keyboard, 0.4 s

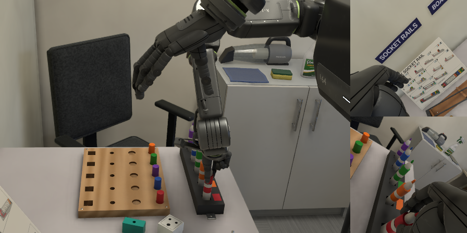R 134 620 944, 0 100 0, 29 0 96, 14, tips 13 26 104, 20 51 105, 5 53 105, -8 33 53, -17 33 48. L 17 234 577, 0 100 0, 99 0 13, 81, tips 13 10 103, 18 -89 104, 3 -90 105, -11 -90 102, -24 -88 86. Base. Camera 720, 3 43 90, 100 -7 0

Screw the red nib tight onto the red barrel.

R> e20 x14 thumb -1 -3 2 index 0 1 1 ring 0 0 -2 little 0 0 -3
